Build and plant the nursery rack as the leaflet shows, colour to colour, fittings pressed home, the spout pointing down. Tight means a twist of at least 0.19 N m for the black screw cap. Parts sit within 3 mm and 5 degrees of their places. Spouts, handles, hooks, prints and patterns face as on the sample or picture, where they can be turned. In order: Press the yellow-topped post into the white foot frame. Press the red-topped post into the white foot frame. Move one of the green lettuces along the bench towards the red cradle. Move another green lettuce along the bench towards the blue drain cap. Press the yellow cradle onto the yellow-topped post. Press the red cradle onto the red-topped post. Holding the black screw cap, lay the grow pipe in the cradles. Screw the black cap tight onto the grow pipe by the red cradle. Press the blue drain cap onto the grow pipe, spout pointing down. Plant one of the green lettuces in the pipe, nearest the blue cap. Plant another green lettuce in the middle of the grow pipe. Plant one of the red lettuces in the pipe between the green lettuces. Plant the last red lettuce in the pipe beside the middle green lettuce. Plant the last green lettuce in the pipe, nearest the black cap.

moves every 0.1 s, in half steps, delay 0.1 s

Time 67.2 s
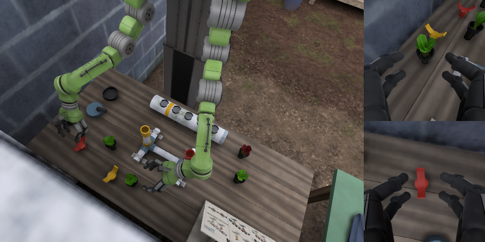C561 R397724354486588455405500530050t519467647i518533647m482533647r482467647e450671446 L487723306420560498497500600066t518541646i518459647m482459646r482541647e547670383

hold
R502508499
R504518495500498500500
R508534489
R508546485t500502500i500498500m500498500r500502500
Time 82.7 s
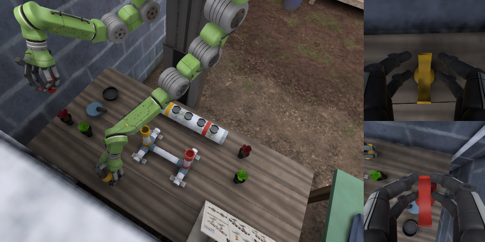C561 R383672381487588455404500528015t519485646i518516646m482520647r482480647e444654451 L440743311475588460416500554040t518528647i518472647m482472647r482528646e510661384

Lt500488500i500513500m500513500r500488500
Lt500489500i500511500m500511500r500489500
Lt500489495i500518492m500520492r500481492
Lt500473483i500540473m500543472r500458473
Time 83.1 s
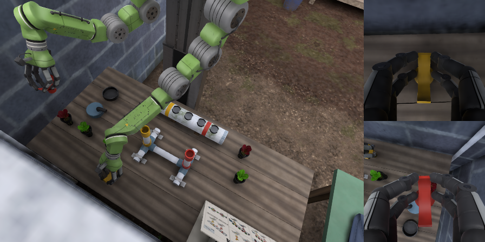C561 R383672381487588455404500528015t519485646i518516646m482520647r482480647e444654451 L440743311475588460416500554018t518516648i518482648m482480649r482520648e510661384

Lt500463473i500551457m500554454r500447456
Ri499456468m499449461 Lt500466478i500546465m500551461r500449462
Lt500463474i500550458m500555452r500444453
Lt500471481i500543466m500551460r500448461
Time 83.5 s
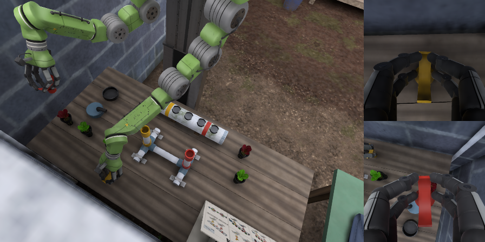C561 R383672381487588455404500528015t519485646i518516646m482520647r482480647e444654451 L440743311475588460416500554007t518511644i518488645m482481648r482521648e510661384

Lt500467476i500546459m500555452r500444453
Lt500464472i500550452m500558445r500441446
L504498503t500462469i500551448m500559441r500440442
L504490503
L504476503t500464471i500550451m500557444r500441445
L505450504t500468477i500546460m500554453r500445454
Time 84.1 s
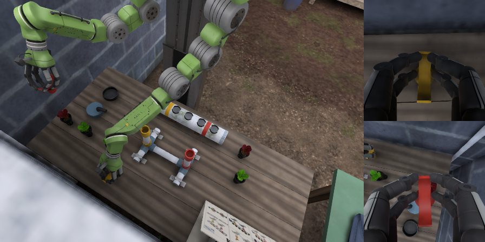C561 R382672381487588455404500528015t519485646i518516646m482520647r482480647e444654451 L440742311475588460416500554007t518511644i518488645m482481648r482521648e510661384

L508428511t500473482i500541468m500549462r500450463
L519414526500498500500t500471481i500543466m500551460r500448461e530502529
L527408538t500467476i500546459m500555452r500444453
L530406543500498500500t500464472i500550452m500558445r500441446
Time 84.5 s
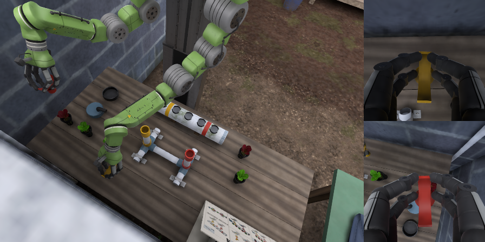C561 R382672381487588455404500528015t519485646i518516646m482520647r482480647e444654451 L442727314475588460415500553007t518511644i518488645m482481648r482521648e515661389

L531408545502498499500t500462469i500551448m500559440r500440441
L531408545502496499500
L533408544
Rt500530484i499456468m499449461r499550462 L533408544500496500500
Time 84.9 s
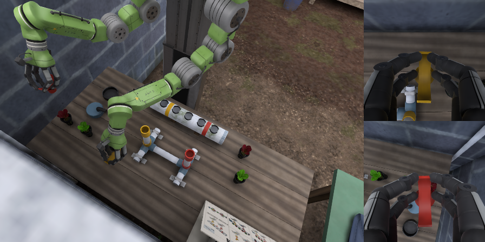C561 R383672381487588455404500528015t519485646i518516646m482520647r482480647e444654451 L448708324476588459414500551007t518511644i518488645m482481648r482521648e523660397

L530408543
L528416539
L526426536502498499500
L519448526
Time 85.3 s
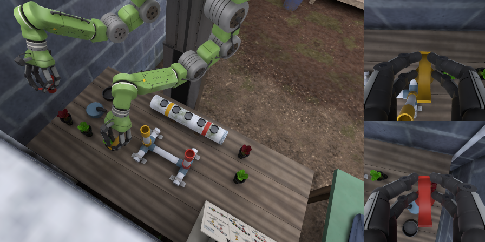C561 R383672381487588455404500528015t519485646i518516646m482520647r482480647e444654451 L454690332476588459414500550007t518511644i518488645m482481648r482521648e528656403

L511468517
L507484508t500464472i500550452m500557444r500442445
Lt500468477i500546460m500554453r500445454
Lt500473482i500541468m500549462r500450463
